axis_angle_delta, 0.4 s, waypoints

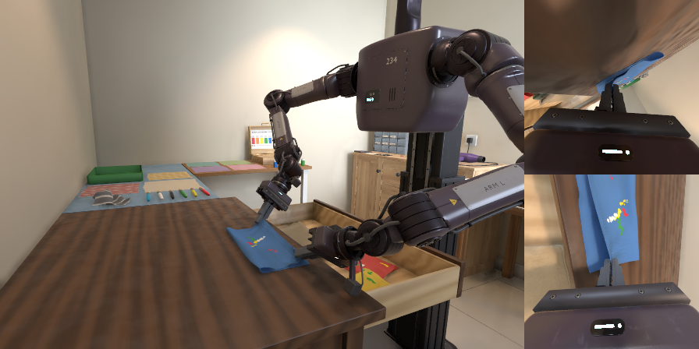R 478 -124 149, 65 26 -71, 74 0 67, 2. L 473 129 145, 32 -83 -46, 83 1 56, 2. Base. Camera 810 696 451, -38 -91 -17, -92 38 0

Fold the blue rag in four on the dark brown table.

right position: 0.2 0.0 0.1; rotation: 0.06 -1.00 -0.01 0.1; gripper: 1.7
left position: 0.1 0.0 0.1; gripper: 1.2
base: 0.0 -0.1 0.0
